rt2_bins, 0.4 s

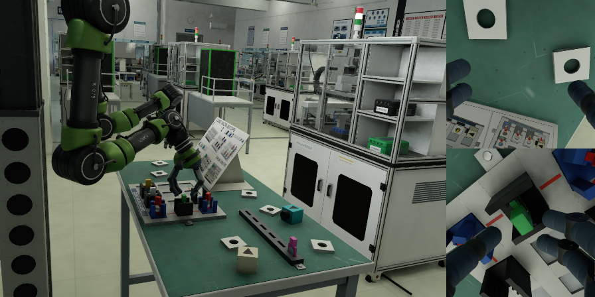R 367 -83 78, -1 2 -100, -86 50 2, 33, tips 0 -26 146, 12 27 147, -12 21 147. L 406 412 129, 0 0 -100, -17 98 0, 85, tips 0 51 146, 12 -51 146, -12 -51 147. Base. Camera 16 -1213 530, 38 89 -24, 93 -37 7

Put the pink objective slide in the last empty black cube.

0 163 70 141 127 126 76 172 128 128 128 128 127 128 128 129 129 128 128 128 128 128 128 84 128 128 128 128 128 128 128 128 128 128 128 128
